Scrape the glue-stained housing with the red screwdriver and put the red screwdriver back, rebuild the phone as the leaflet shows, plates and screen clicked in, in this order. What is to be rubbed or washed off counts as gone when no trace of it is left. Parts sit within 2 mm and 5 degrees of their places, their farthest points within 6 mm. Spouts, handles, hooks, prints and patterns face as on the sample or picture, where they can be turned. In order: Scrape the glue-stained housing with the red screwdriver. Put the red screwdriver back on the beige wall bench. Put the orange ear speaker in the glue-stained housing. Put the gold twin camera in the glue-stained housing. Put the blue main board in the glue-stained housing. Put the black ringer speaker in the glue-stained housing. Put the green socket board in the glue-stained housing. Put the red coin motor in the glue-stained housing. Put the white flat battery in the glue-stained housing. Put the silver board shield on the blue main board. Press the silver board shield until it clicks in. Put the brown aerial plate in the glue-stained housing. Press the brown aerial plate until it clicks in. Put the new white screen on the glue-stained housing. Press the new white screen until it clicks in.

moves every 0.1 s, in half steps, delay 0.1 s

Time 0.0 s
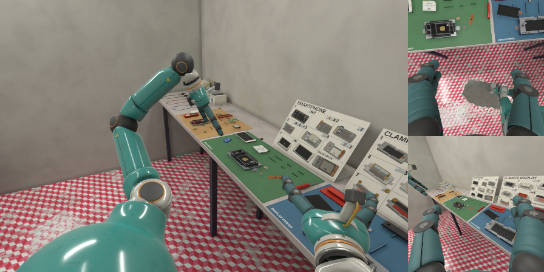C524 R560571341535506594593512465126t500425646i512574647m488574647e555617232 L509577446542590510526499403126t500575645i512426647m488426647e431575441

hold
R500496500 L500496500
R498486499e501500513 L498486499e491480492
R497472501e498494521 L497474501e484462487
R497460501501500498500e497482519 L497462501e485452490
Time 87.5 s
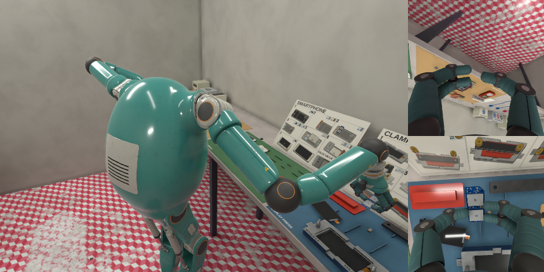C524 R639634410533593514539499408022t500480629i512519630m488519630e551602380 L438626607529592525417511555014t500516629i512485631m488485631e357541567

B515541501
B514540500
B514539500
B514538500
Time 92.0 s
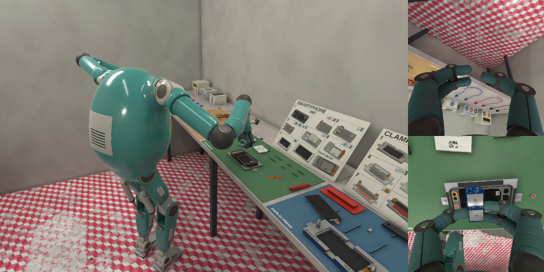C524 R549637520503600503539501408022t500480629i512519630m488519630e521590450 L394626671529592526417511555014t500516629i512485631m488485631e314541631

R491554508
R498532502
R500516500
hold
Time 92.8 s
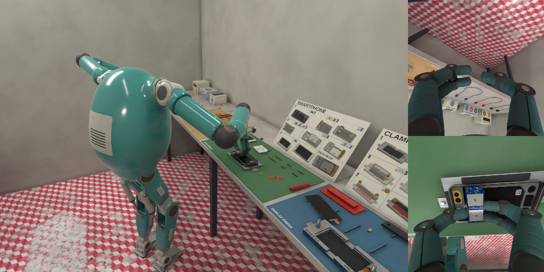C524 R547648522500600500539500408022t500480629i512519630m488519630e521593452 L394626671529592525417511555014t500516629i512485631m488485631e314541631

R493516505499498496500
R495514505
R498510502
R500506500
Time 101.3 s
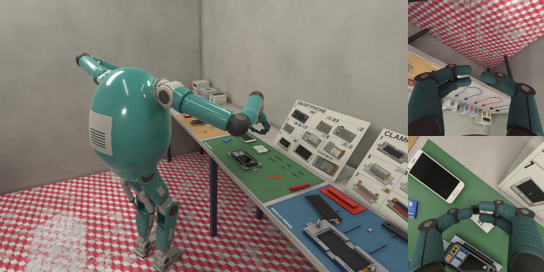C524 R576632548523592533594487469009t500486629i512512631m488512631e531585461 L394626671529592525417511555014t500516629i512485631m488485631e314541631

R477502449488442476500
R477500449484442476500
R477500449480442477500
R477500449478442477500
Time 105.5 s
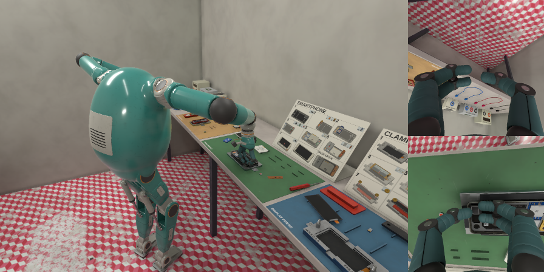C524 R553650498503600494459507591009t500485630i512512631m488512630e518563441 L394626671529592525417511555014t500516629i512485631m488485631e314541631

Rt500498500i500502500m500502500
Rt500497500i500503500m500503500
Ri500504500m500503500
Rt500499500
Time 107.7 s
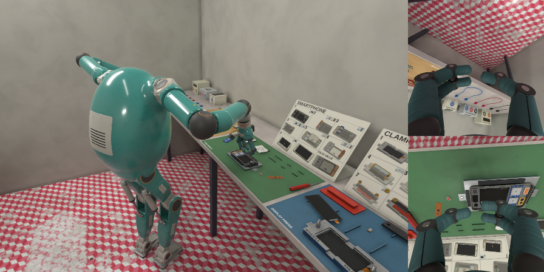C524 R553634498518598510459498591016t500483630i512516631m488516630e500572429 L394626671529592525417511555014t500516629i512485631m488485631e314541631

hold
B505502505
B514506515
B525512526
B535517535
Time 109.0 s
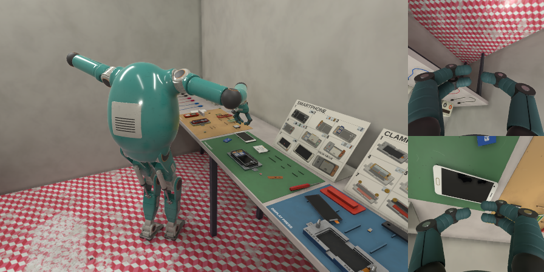C524 R559634609513598516429498570016t500483630i512516631m488516630e535572525 L348626711518592534403511521014t500516629i512485631m488485631e287541645

B548524550
B540520543
R499500496 B532516535
B524511525
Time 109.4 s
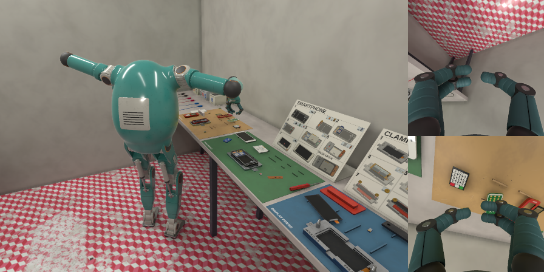C524 R551634644511598517421498561016t500483630i512516631m488516630e538572562 L329627721514592536401511509014t500516629i512485631m488485631e277541647

B514506514
hold
hold
hold
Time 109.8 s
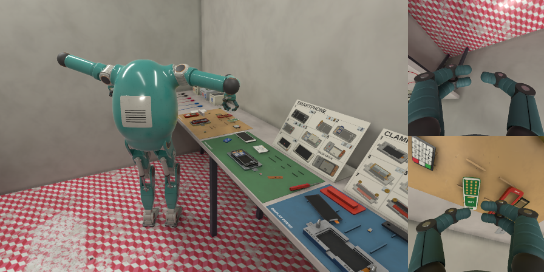C524 R548634655510598518418498558016t500483630i512516631m488516630e538572569 L324627723512592537401511505014t500516629i512485631m488485631e275541648

hold
hold
hold
hold
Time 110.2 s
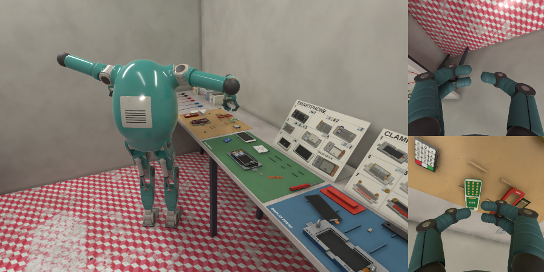C524 R548634654510598518418498558016t500483630i512516631m488516630e538572568 L324626723512592537401511505014t500516629i512485631m488485631e275541647

hold
R498500510502502501500t500499500i500501500m500501500
R497500525506504500500
R492500548512508502500
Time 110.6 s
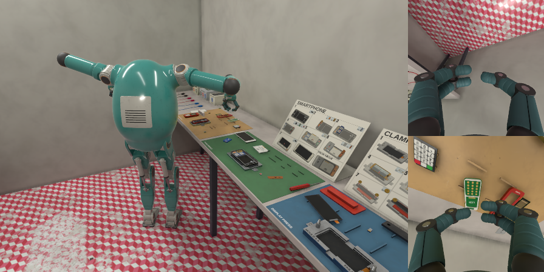C524 R548634656510598519419497559016t500483630i512516631m488516630e539572570 L324626722512592537401511505014t500516629i512485631m488485631e275541648

R489502567516510504500
R486502587519512505500
R484502597521514506500
R484500601519516507500
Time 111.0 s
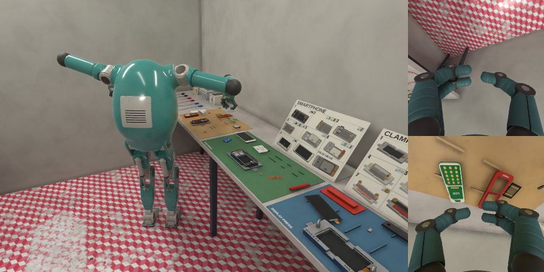C524 R546634671509595530424487564017t500482630i512517631m488517630e544576580 L324626722512592537401511505014t500516629i512485631m488485631e275541648

R484500601515516510500
R482500602513514511500
R481500600508514514500e523488590
R484500590499512513500e520474598
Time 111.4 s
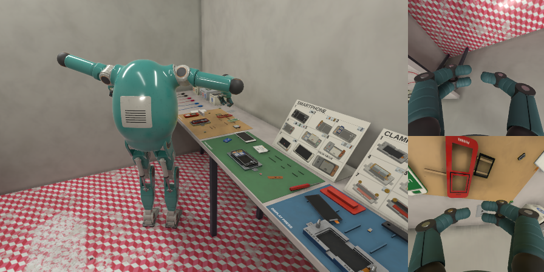C524 R542634694506592539433475570017t500482630i512517631m488517630e549576599 L324626722512592537401511505014t500516629i512485631m488485631e275541648

R486500580494512510500e513478599
R486500574490510509500e505492597
R488500568486510508500e498514594
R488500564483508506500
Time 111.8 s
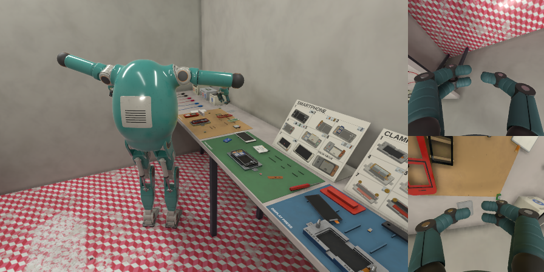C524 R539634710502594533442474577017t500482630i512517631m488517630e551574620 L324626722512592537401511505014t500516629i512485631m488485631e275541648

R486498563481508505500
R487502568475510503500
R485508578470512501500
R482518579470510501500
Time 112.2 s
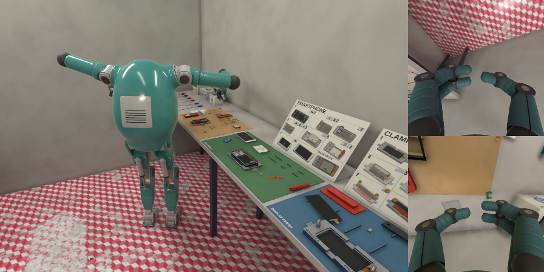C524 R537635724501599516450486585017t500482630i512517631m488517630e545583645 L324626722512592537401511505014t500516629i512485631m488485631e275541648

R486536563476508501500
R491548539485506501500
R497544518
R500528504
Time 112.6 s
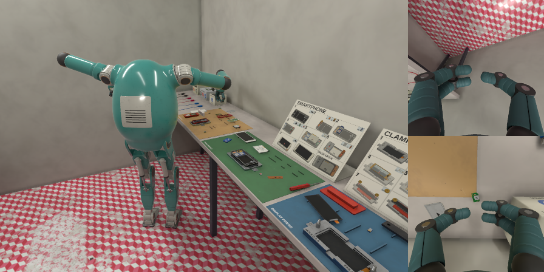C524 R535643735500600500455500589017t500482630i512517631m488517630e535588661 L324626723512592537401511505014t500516629i512485631m488485631e275541648

R502512501501500498500
R500504500
R500500500500500500500
hold
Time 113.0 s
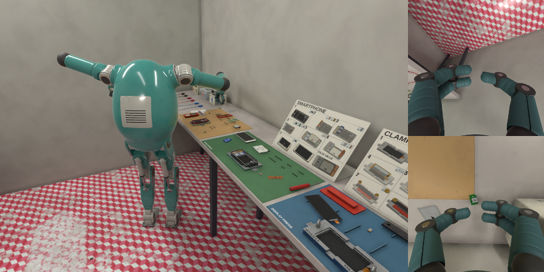C524 R535646735500600500455500589017t500482630i512517631m488517630e535588661 L324626722512592537401511505014t500516629i512485631m488485631e275541647

R502500501
R500506500
R500512500500502500500
R503522499500504500500
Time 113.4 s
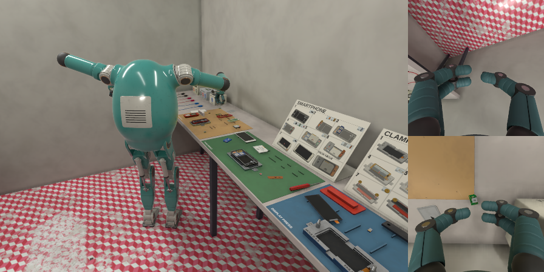C524 R535647735500600500455500589017t500482630i512517631m488517630e534589661 L324626722512592537401511505014t500516629i512485631m488485631e275541647

R503528499
R501532498500502500500
R501530498
R500520500
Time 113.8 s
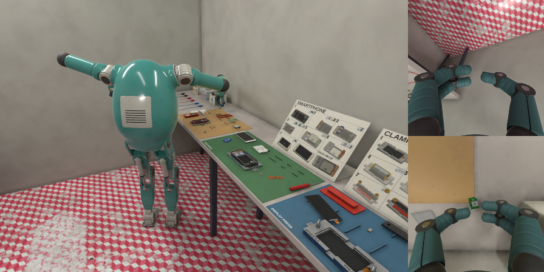C524 R535653735500600500457500590017t500482630i512517631m488517630e533592661 L324626722512592537401511505014t500516629i512485631m488485631e275541648

R500510500
R500504500
hold
hold
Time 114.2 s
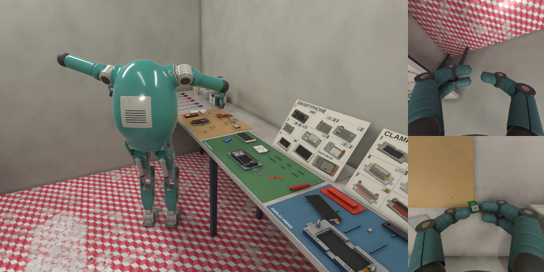C524 R535655735500600500457500590017t500482630i512517631m488517630e533592661 L324626722512592537401511505014t500516629i512485631m488485631e275541647

Rt500502500i500498500m500498500
Rt500506500i500495500m500495500
Ri500495500
Ri500495500m500495500
Rt500501500i500497500m500495500
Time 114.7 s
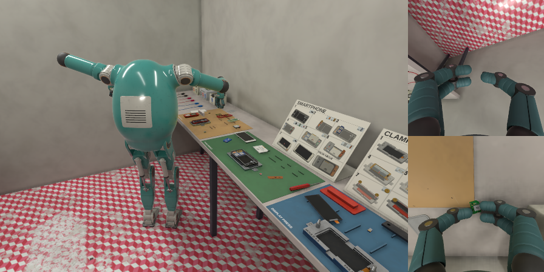C524 R535655735500600500457500590009t500487630i512513631m488512631e533592661 L324626722512592537401511505014t500516629i512485631m488485631e275541647

Rt500499499i500499499m500495500
Rm500495500
Rt500500499i500498499m500498500
Rt500503499i500497499m500500499
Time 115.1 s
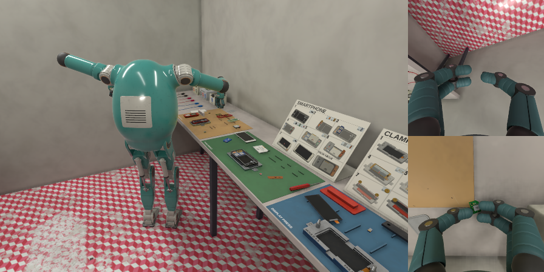C524 R535655735500600500457500590007t500486630i512512631m488507631e533592661 L324626722512592537401511505014t500516629i512485631m488485631e275541648

Rm500500499
Rt500504498
Ri500496498
hold
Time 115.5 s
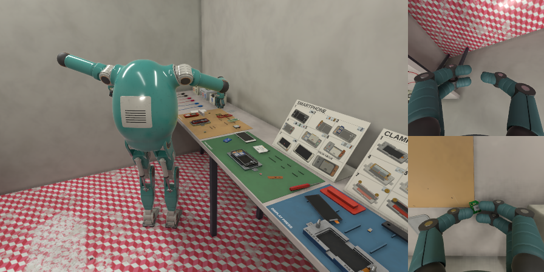C524 R535655735500600500457500590006t500487629i512512632m488507630e533592661 L324626722512592537401511505014t500516629i512485631m488485631e275541648

Rt500503499
hold
hold
R500494500
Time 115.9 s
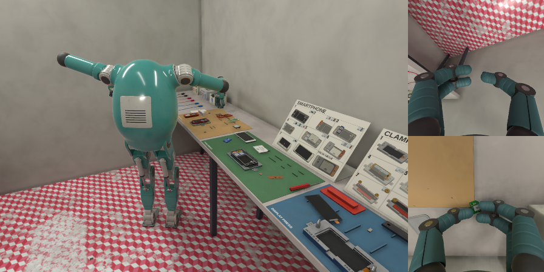C524 R535655735500600500457500590006t500487630i512512632m488507630e533592661 L324626722512592537401511505014t500516629i512485631m488485631e275541648

R500486500
R500468500502500501500
R500450500504500501500
R502442501516500502500
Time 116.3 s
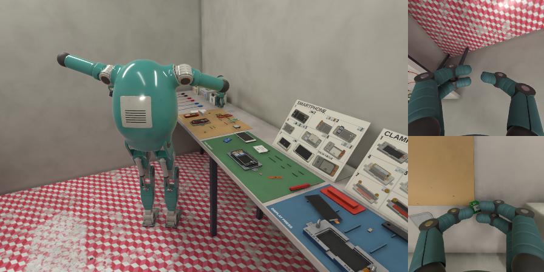C524 R535650735500600501457499590006t500487630i512512632m488507630e535590660 L324626722512592537401511505014t500516629i512485631m488485631e275541647

R503442499533502504500
R502450494538502506500
R500458494538500506500
R501470496531500503500
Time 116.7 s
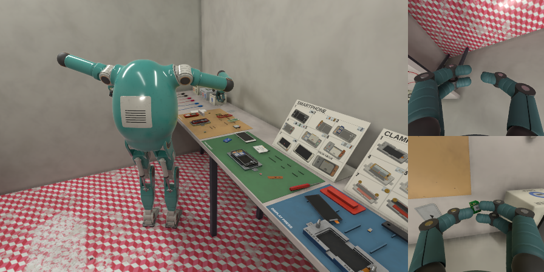C524 R535637735497596527458474587006t500487630i512512632m488507630e543587645 L324626722512592537401511505014t500516629i512485631m488485631e275541647

R501482498520500504500
R500492500
R500498500
R499498502502500501500
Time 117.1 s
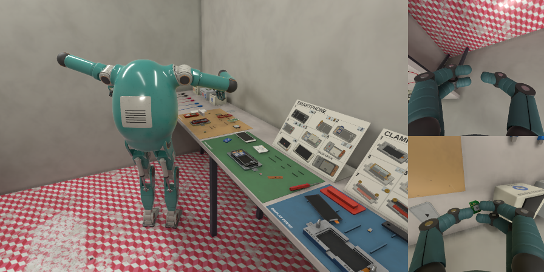C524 R535634735495593536458466584006t500487630i512512632m488507630e545587640 L324626722512592537401511505014t500516629i512485631m488485631e275541647

hold
hold
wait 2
B499500499
B497498492
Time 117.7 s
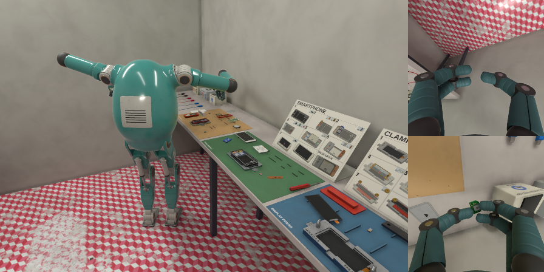C524 R535634735495593536458465584006t500487630i512512632m488507630e545587640 L324626723512592537401511505014t500516629i512485631m488485631e275541648

R501500498 B494496481
B490494469
B486492458
B483490449
